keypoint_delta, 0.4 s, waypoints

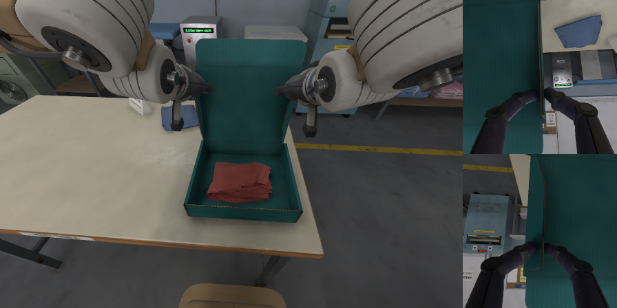R 148 196 402, 3 50 87, -100 0 4, 7, tips 0 -14 147, 0 9 147. L -87 196 420, 9 50 86, -99 0 10, 5, tips 0 12 147, 0 -10 146. Base. Camera 456, 0 71 70, 100 0 0

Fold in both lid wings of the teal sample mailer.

R499501500581500498418500503t500452494i500540500 L501500500442501507559501494t500535496i500474501 B500500500
